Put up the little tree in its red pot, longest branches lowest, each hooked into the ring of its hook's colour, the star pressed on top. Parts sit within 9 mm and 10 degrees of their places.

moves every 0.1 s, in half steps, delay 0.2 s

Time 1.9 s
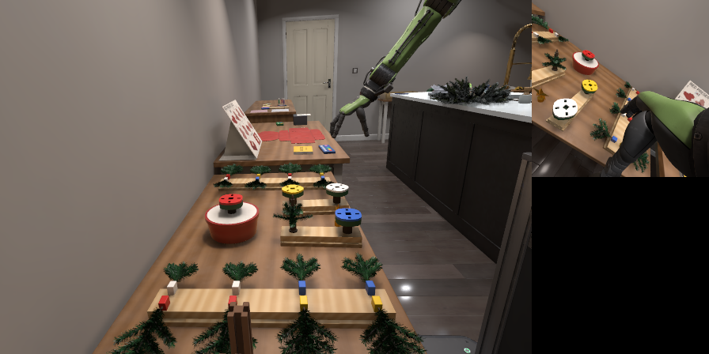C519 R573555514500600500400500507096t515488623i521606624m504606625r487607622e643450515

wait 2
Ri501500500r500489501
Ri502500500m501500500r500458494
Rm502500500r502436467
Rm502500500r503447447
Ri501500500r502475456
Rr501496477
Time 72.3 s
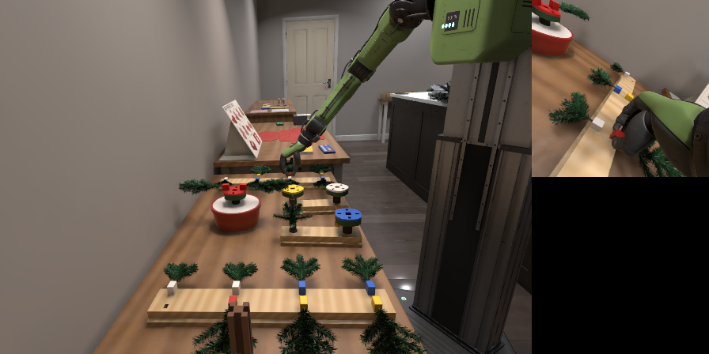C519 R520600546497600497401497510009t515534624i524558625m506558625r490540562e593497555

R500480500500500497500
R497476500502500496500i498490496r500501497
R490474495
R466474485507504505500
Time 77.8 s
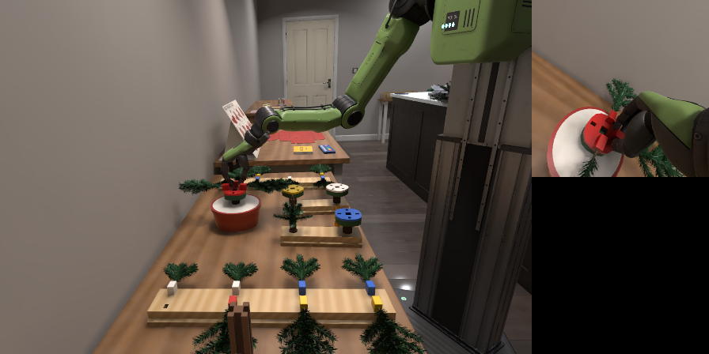C519 R470580471496600503401496511016t515530624i523561626m506562626r490543555e564532497

Rr500499506
R500498500i501500500r500500505
R500488500
R500474500501500502500
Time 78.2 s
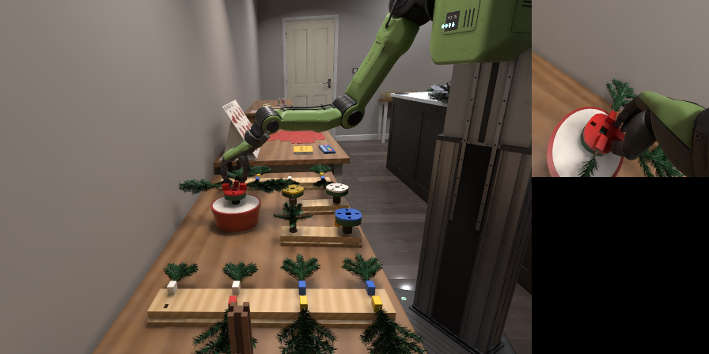C519 R470580471496600503401496511025t515527624i523567626m506566626r490540563e564532497

R500466500501502502500
R500466503t500499501i500501500m500501500
R496466520502510499500
R490468543502520499500t501499500
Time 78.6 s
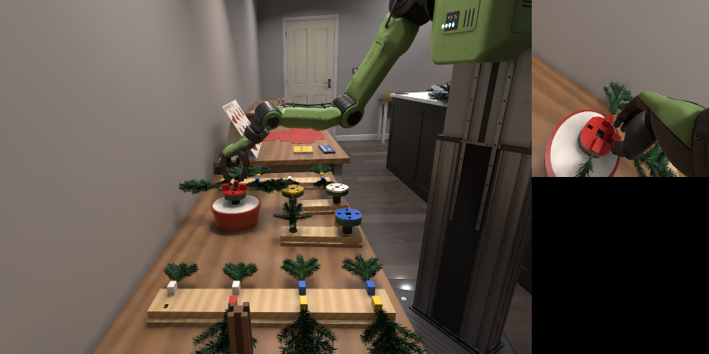C519 R470576471496600504401495511025t515527624i524566626m506566626r490540566e564532498

R487474570500532500500
R484484588497540500500
R486492605499546498500
R490496613500550500500
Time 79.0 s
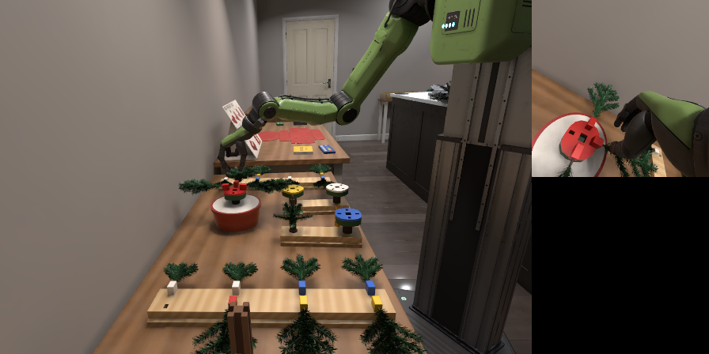C519 R468569480497600505403496525026t515526624i524567626m506567626r490540566e561529502

R497498617502550499500
R504500619503550500500
R510498617504550499500
R515498617506550500500
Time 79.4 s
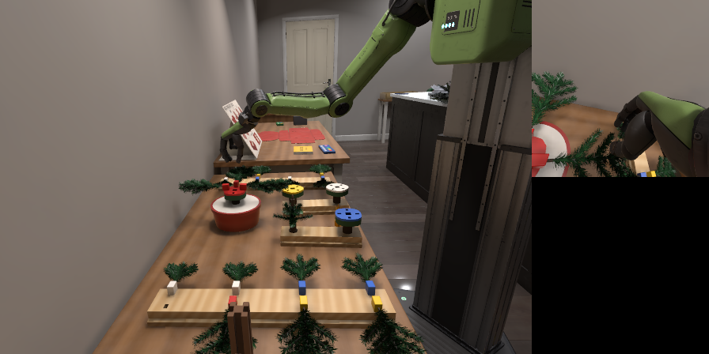C519 R466569502499600505418496557027t515526624i524567626m506567626r490540566e558523511

R521496615507548502500
R527496612508546501500
R530492607510544502500
R529490597510540502500
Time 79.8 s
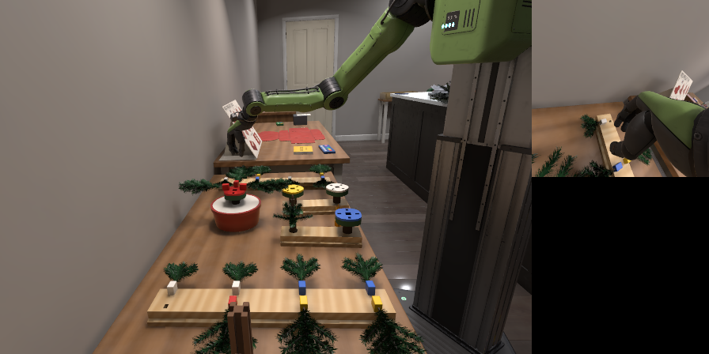C519 R469569526501600508443494582027t515526624i524567626m506567626r490540566e556518518

R528488580510534502500
R522488561507526502500
R515492535504516502500
hold
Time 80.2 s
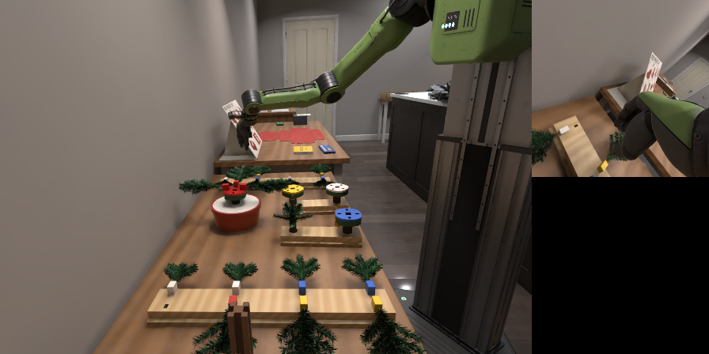C519 R475567547503599514469487594027t515526624i524567626m506567626r490540566e555513524

hold
hold
R501500502
B500500504
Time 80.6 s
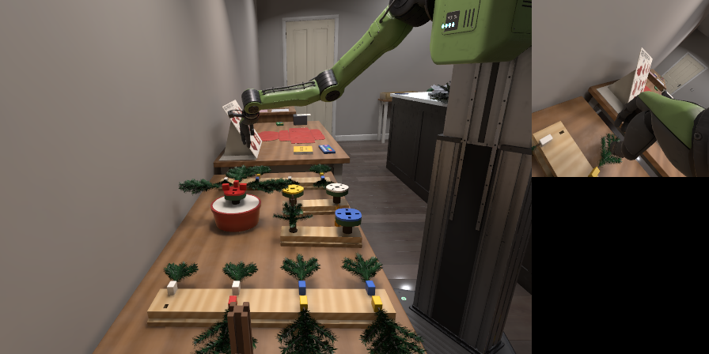C519 R477566551503599516476485596027t515526624i524567626m506567626r490540566e555512525

B500500512
B500500522
R499498496 B500500531
B500500538
B500500546
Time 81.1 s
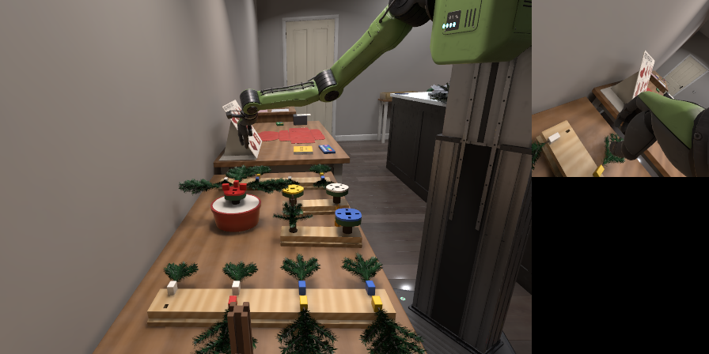C519 R474566547503599516473485595027t515526624i524567626m506567626r490540566e553512523

B500500553
R500498497 B500500560
B500500566
B500500572
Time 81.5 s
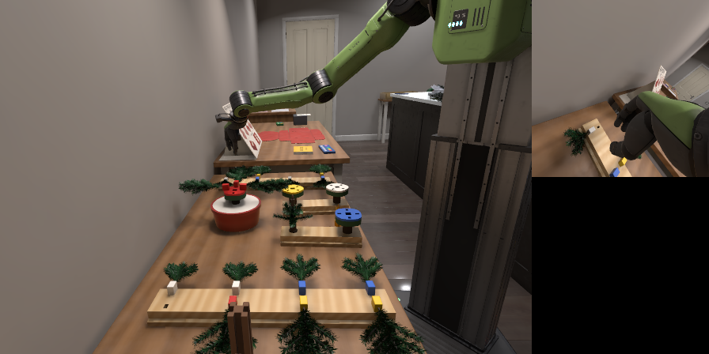C519 R462566524501599516461485591027t515526624i524567626m506567626r490540566e544512511

B500500576
R502500499 B500500579
B500500583
B500500585
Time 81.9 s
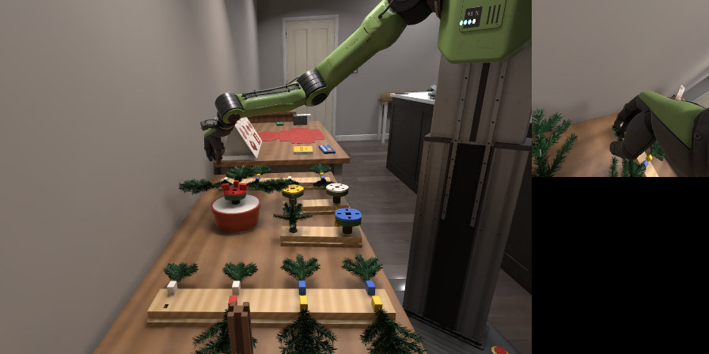C519 R451566486497599516443486581027t515526624i524567626m506567626r490540566e534512490

B500500586
B500500586
B500500585
B500500583
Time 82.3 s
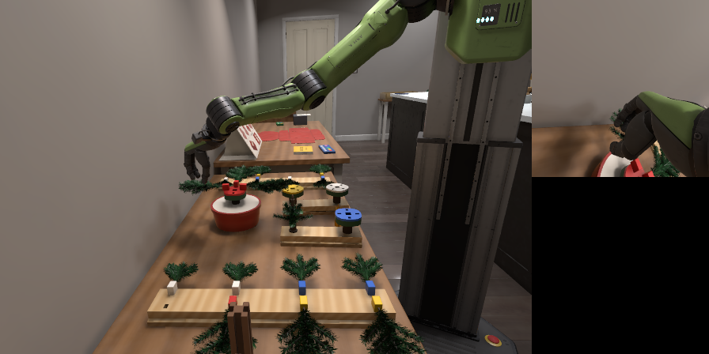C519 R448566440494599515425486565027t515526624i524567626m506567626r490540566e527512464

B500500580
B500500577
B500500572
B500500568
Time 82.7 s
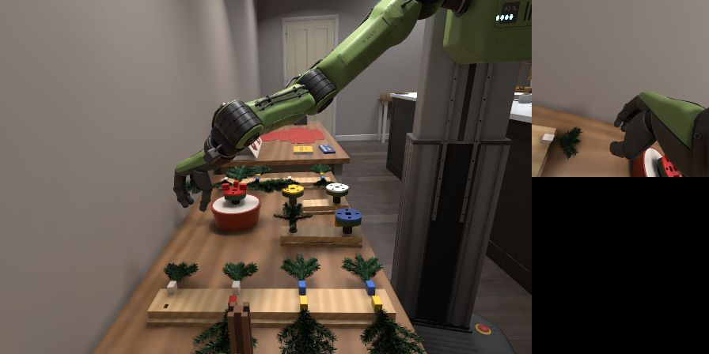C519 R456566394490599513412486545027t515526624i524567626m506567626r490540566e527512437

B500500561
B500500554
R498500501 B500500547
B500500540
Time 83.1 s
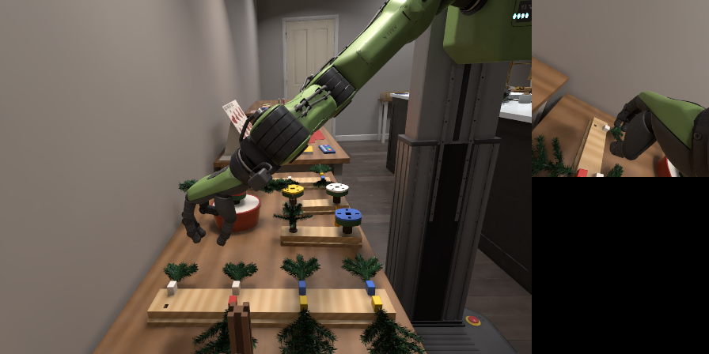C519 R471566359488599511405486526027t515526624i524567626m506567626r490540566e532512415

B500500531
B500500522
R498500501 B500500514
R497500503500500500500
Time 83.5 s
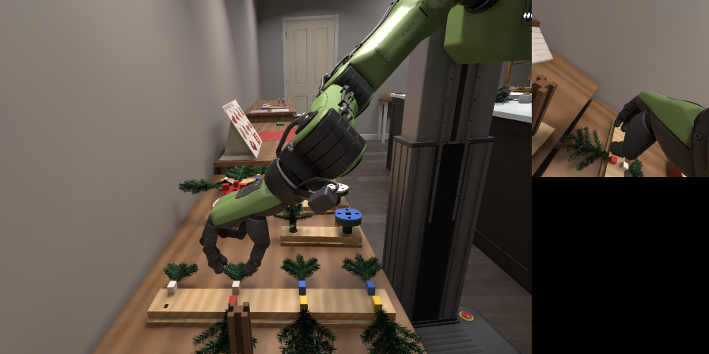C519 R483566340487599509402485515027t515526624i524567626m506567626r490540566e537512402

hold
hold
hold
hold
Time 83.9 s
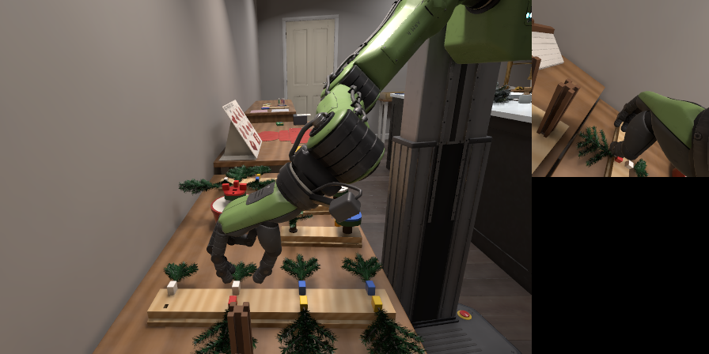C519 R485566336486599509402485512027t515526624i524567626m506567626r490540566e538512400

R495518515504500499500
R488538532509500498500
R482556546511498498500
R479562555513498497500
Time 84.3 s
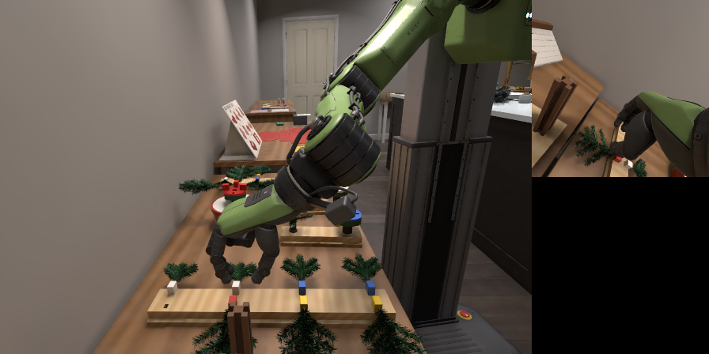C519 R484569338487598511402485512027t515526624i524567626m506567626r490540566e538512400

R479568567516498497500
R479568569517498495500
R482564567514498495500
R485554556512498495500
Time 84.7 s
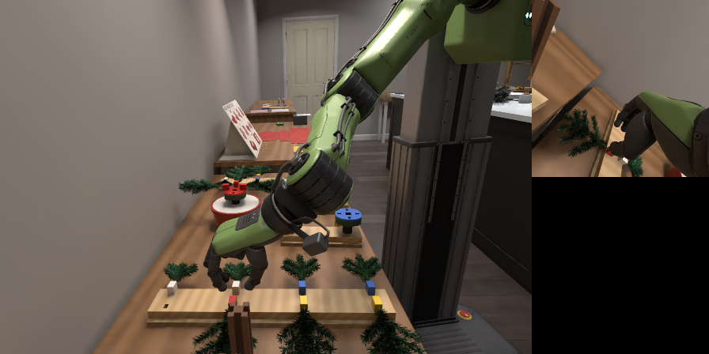C519 R480582351489597521401487509027t515526624i524567626m506567626r490540566e539514403

R490542546510498496500
R494532535507498496500
R497516518
R500504506
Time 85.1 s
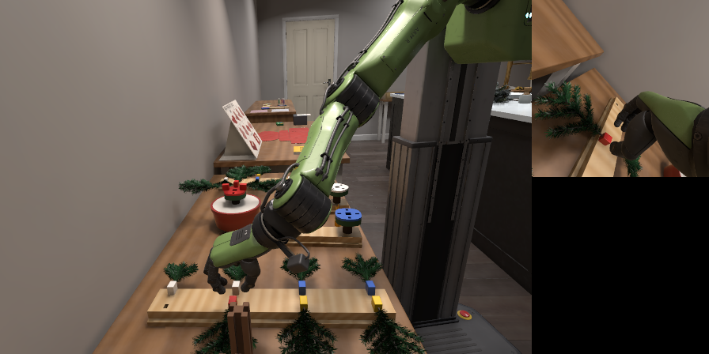C519 R477593362492595529401489507027t515526624i524567626m506567626r490540566e540516405

hold
hold
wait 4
R495516494496500495500
R492532488494500490500
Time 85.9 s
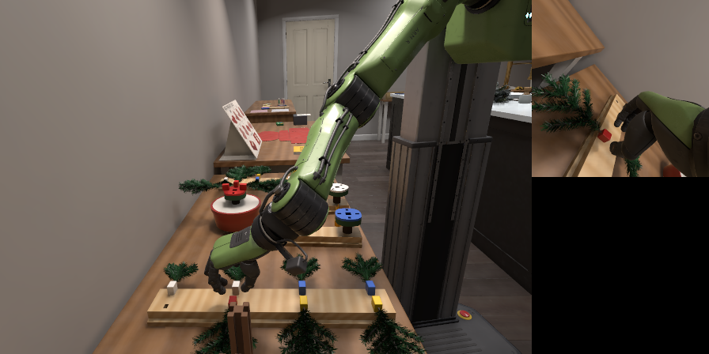C519 R477594364492595530401490506027t515526624i524567626m506567626r490540566e540517405

R496538490494498490500
R499530496493498492500t500504500i500494499m500495499
R500518500t500505500i500493499
Ri500494500m500495500
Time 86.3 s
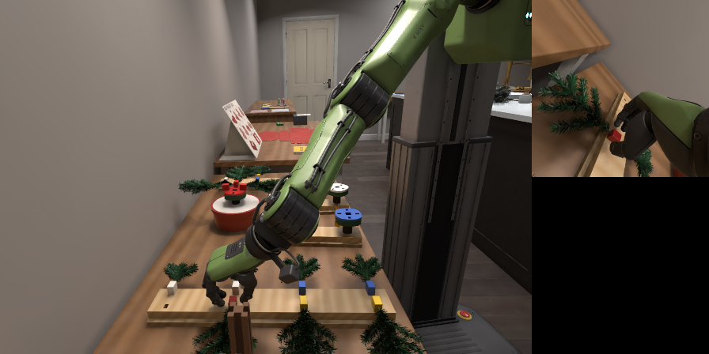C519 R476600362498596526400496506027t515526624i524567626m506567626r490540566e543516398

Rt500504500i500496500m500496500
Rt500504500i500496500m500496500
Ri500499500m500495500
Rt499504500m500495500
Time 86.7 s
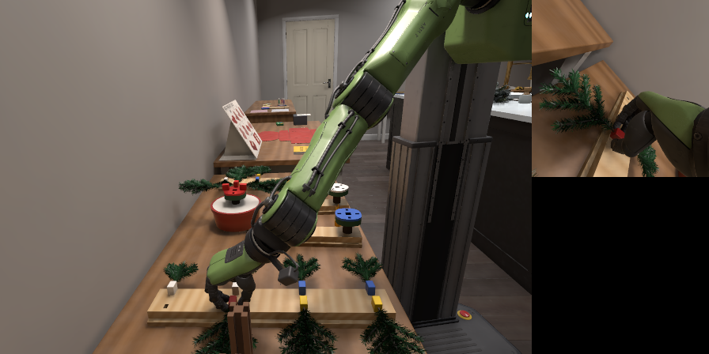C519 R476602362499597525400497506015t516531624i524561626m506561625r490540566e543516396

Rt500503499i499497499m500499499
Rt501511497i498493498m500496498r500500498
R500500500500500500500t502518494i498490497m499493496r500500497
Rt502519493m499491496
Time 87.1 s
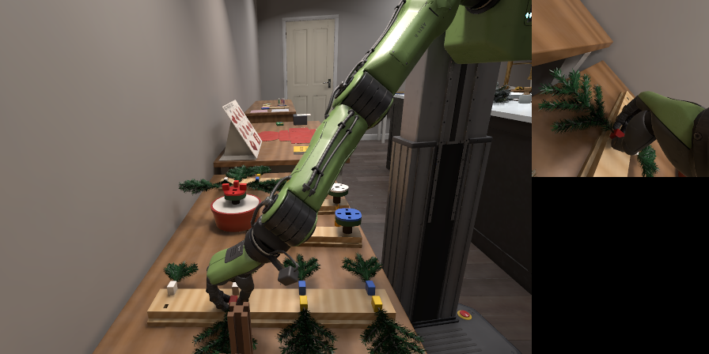C519 R476601362498597525400497506012t515533625i524559625m506559626r490540566e543516396

R502494499501500502500t502519493i499490497m499490496r500500497
R502486499503500503500i498489496r500500497
R502482499503502503500m500490495
R503482500503502503500r500501497
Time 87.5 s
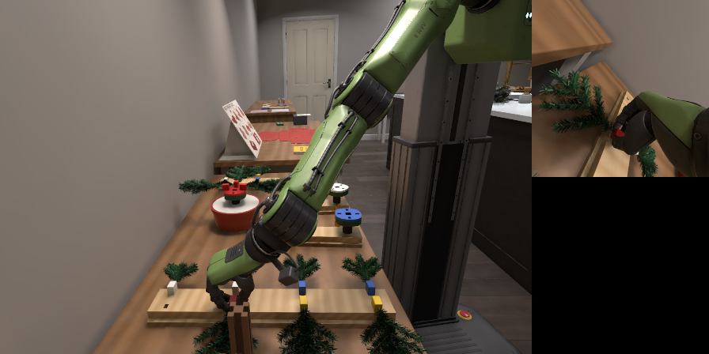C519 R476601362498597525400496506009t515535624i524559626m506559625r490540562e543516397

R502482499503502503500
R502478499505500503500
R503466497508496503500m499491496r500501498
R508454493512490505500
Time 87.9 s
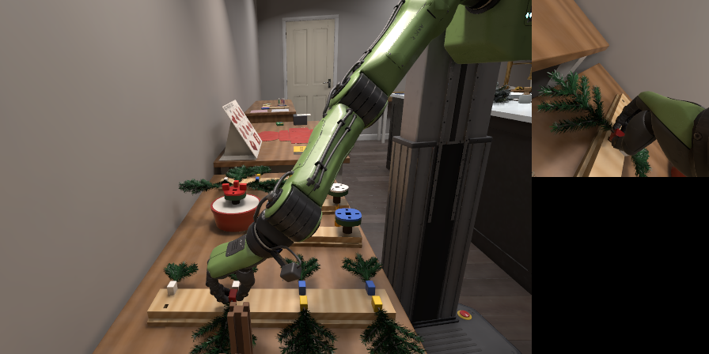C519 R476597362496596527400494507009t516534624i523558625m507558625r490541559e542516399

R516446488520480501500
R529444485527468497500r500501498
R539444481533460495500
R548444479533456492500
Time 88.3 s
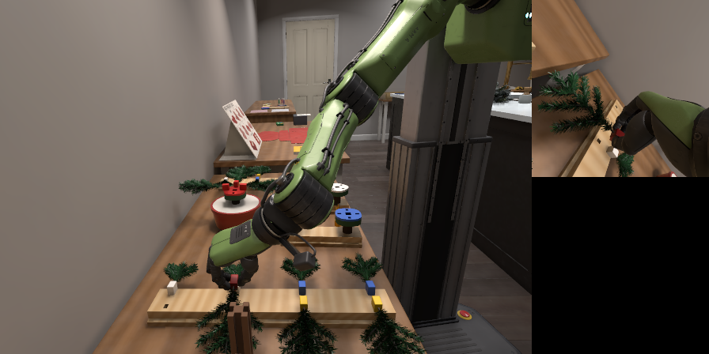C519 R479587360491592538400492495009t516534624i523558625m507558625r490542557e540516404

R551446476533456492500
R550448478530460492500
R544454480526466493500
R535464485519474494500
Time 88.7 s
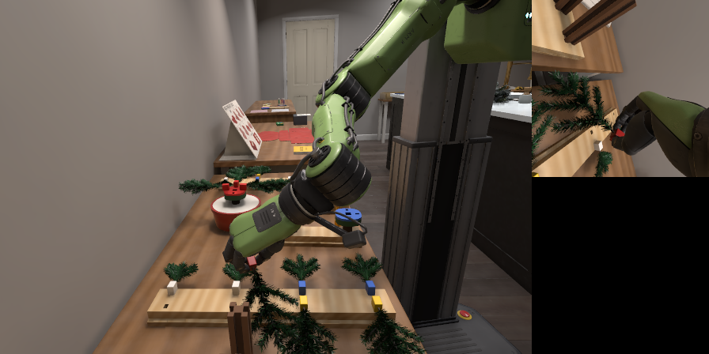C519 R488575356480582554407501463009t516534624i523558625m507558625r490543555e537515410

R519480491510486496500
R507492496
hold
hold
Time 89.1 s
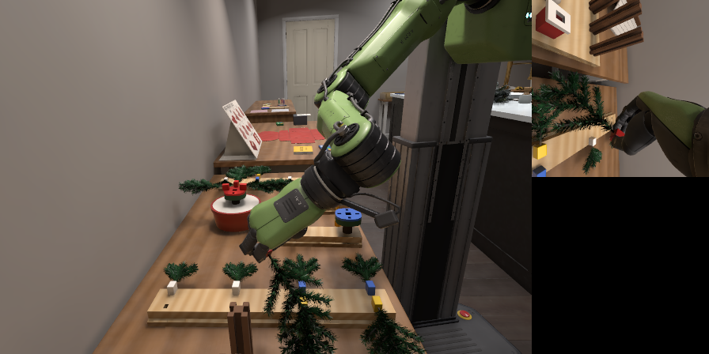C519 R494568354474576559414509450009t516534624i523558625m507558625r490543555e537515410

hold
R500500500500500500500
R500496500
R500482500t501519493i499490497e500482500
R500464500e500464500
R501452502e500454500
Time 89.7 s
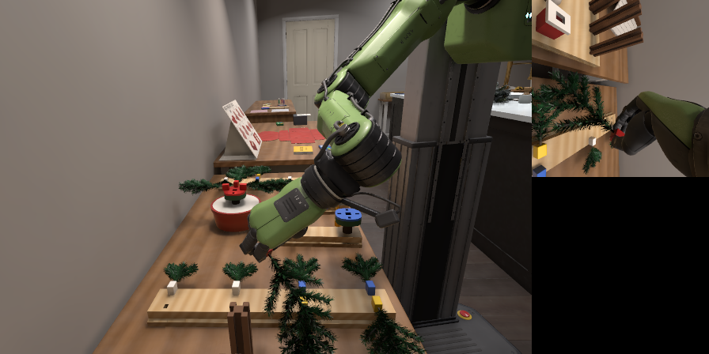C519 R494568354474576559414509450009t516534624i523558625m507558625r490543555e537515410

R501450502e498454501
R501454502e500454500
R500464500e500462500
Re501480502
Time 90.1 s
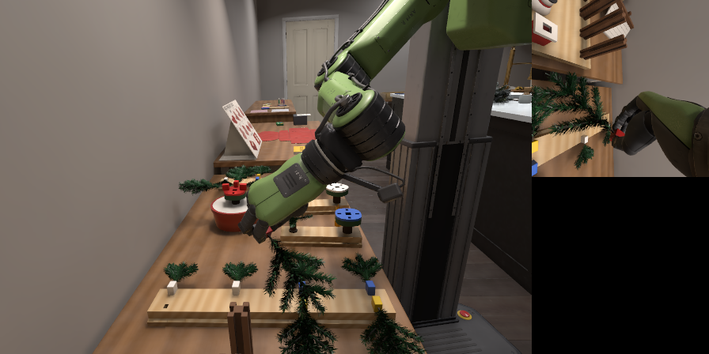C519 R494558354474576559414509450009t515534624i525558626m507558625r490543555e537506410

hold
R500500500
hold
hold
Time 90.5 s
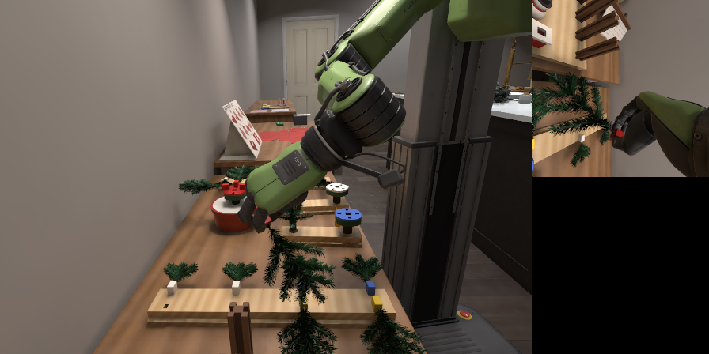C519 R494555354474576559414509450009t515534624i525558626m507558625r490543555e537501410

hold
B500500495
B500500486
B500500473
R498500501 B500500461
R498500504 B500500450
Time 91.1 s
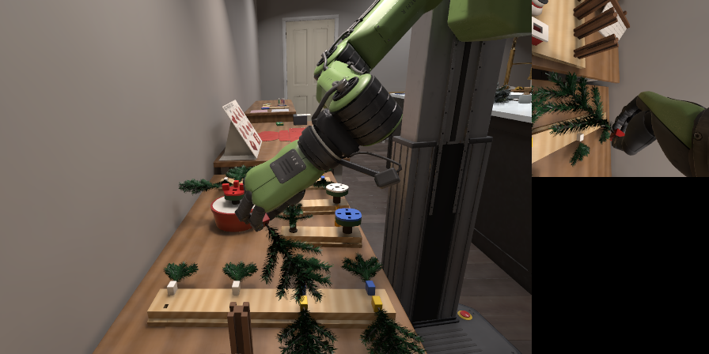C519 R492555356475576560413509451009t515534624i525558626m507558625r490543555e536501412

B500500441
B500500433
R500500500 B500500427
B500500423
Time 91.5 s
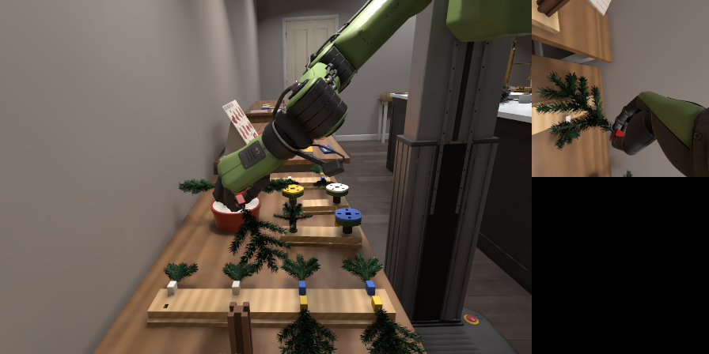C519 R481555377483576563407509464009t515534624i525558626m507558625r490543555e532501426

B500500420
B500500419
B500500420
B500500422
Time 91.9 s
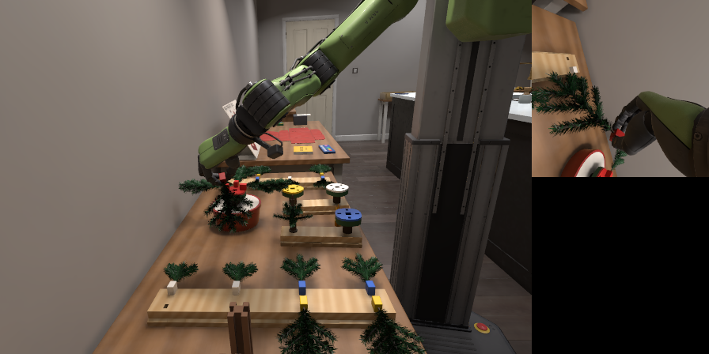C519 R468555414497576565402509485009t515534624i525558626m507558625r490543555e529501450

B500500426
Rt503519493 B500500433
B500500441
B500500449
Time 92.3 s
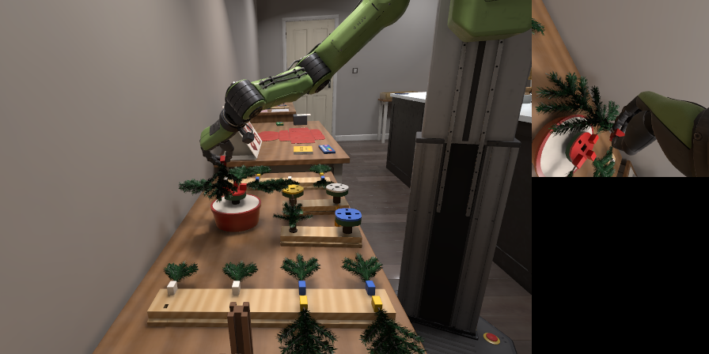C519 R464555453512576564401509508009t515534624i525558626m507558625r490543555e532501475

R502498499 B500500459
B500500471
R500498497 B500500483
hold
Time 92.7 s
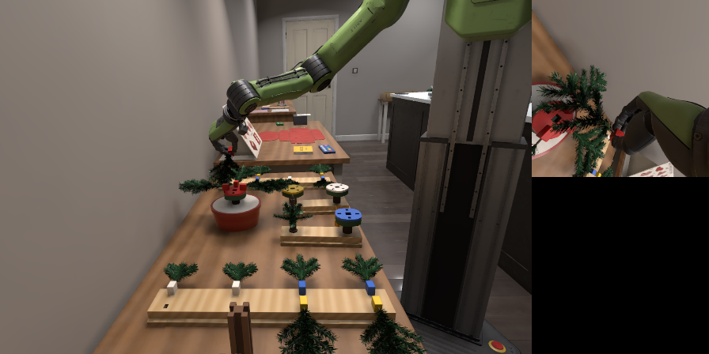C519 R467555480522576561403509523009t516534624i525558626m507558625r490543555e537501491

R500498497
hold
hold
hold
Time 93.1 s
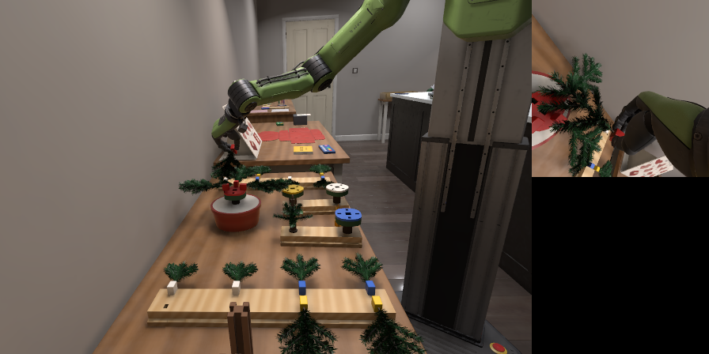C519 R468555485524576560404509526009t516534624i525558626m507558625r490543555e539501494

R491510481491496505500
R481522461481492512500
R475530442475490517500
R473534430469488519500
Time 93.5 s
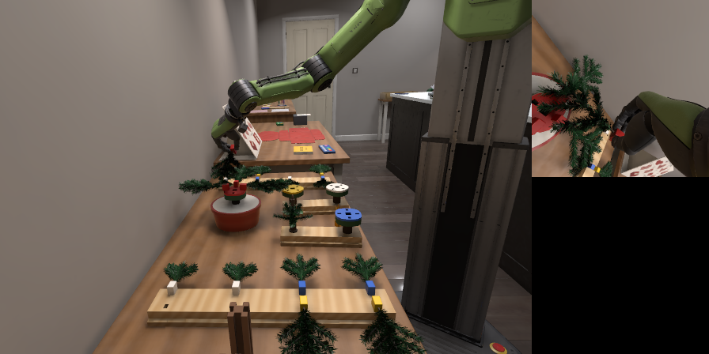C519 R467556483522578559403508525009t516534624i525558626m507558625r490543555e539502493

R474534419463488522500
R478534415460488522500
R488536428463490519500
R499538448469492514500
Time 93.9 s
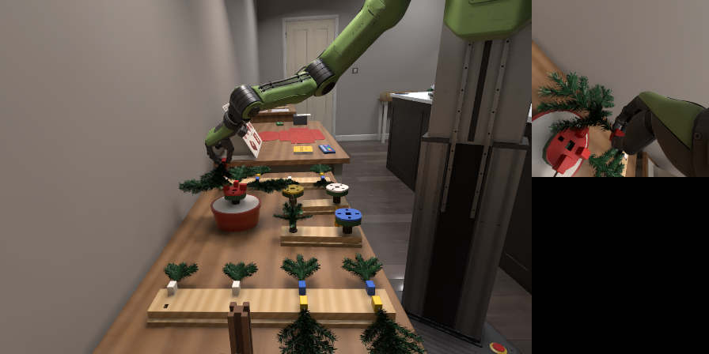C519 R461563469507591542401500516009t516534624i525558626m507558625r490543555e540505490

R510536481
R515530505494500500500
R512518511
hold
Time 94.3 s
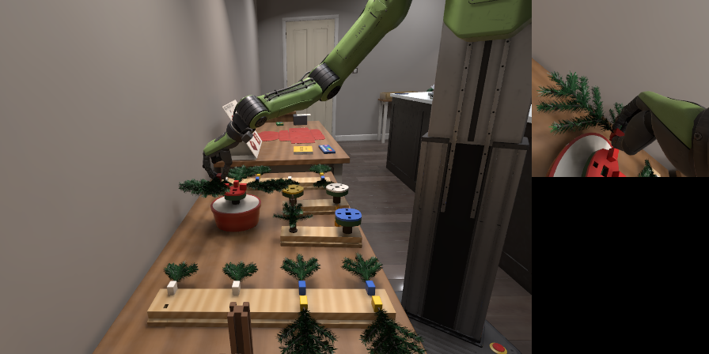C519 R460570457496597523401493511009t516534624i525558626m507558625r490543555e544508489

hold
hold
hold
hold
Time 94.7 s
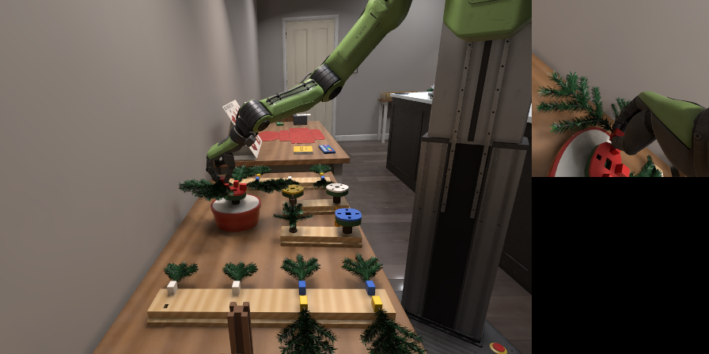C519 R461573459497597522401494512009t516534624i525558626m507558625r490543555e545509490

hold
R519502497497498503500
R537506494494496502500
R539512495494496500500
R529512496494498500500
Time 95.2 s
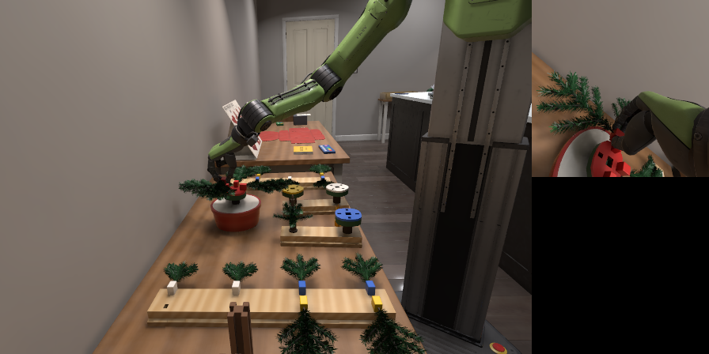C519 R464573458496598521401493511009t516534624i525558626m507558625r490543555e546509491

R517512495
R506512498499500498500
R500514497
R500514500499500498500
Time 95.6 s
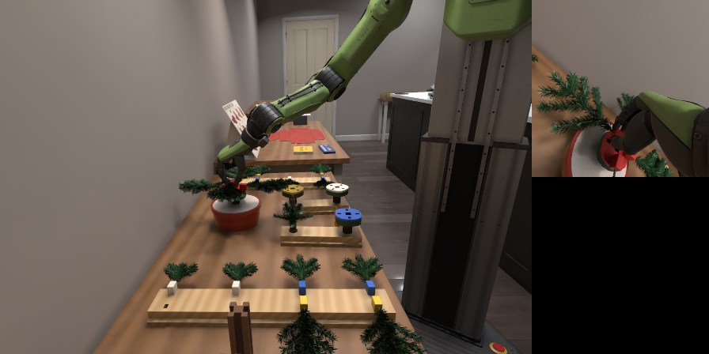C519 R469575458495598518401494510009t516534624i525558626m507558625r490543555e549509495

R500510500
hold
hold
hold
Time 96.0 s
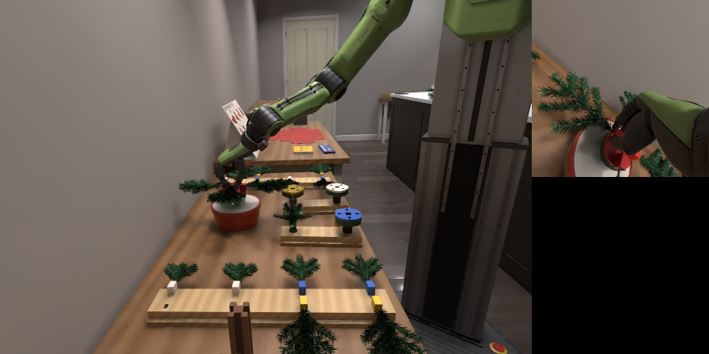C519 R469578458496598517401495510009t516534624i525558626m507558625r490543555e550510494

R500504500
R501510502499498498500
R500512500
R500510500
hold
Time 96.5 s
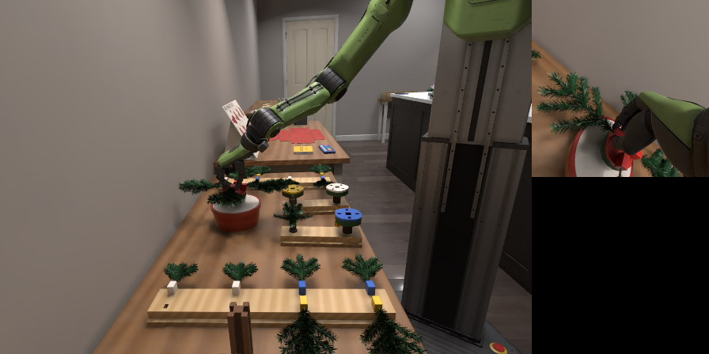C519 R469579458497599517401495509009t516534624i525558626m507558625r490543555e550511494

Rt501514495i498492497m499493497
R500500500498500501500t500505499i499497499m500498499
Rt500499500i500501500m500501500
Rt500498500i500502500m500502500
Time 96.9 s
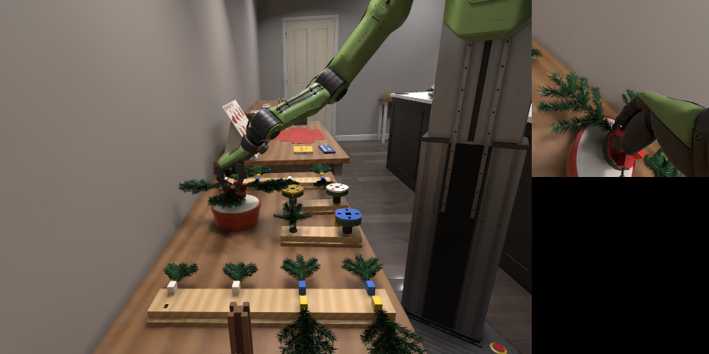C519 R469580458497599517401495509009t516534624i524558626m507558625r490543555e550511493

Rt500497500i500504500m500503500
Rt500496500i500504500m500504500
Rt500494500i500507500m500506500r500498505
Rt500497500r500499505
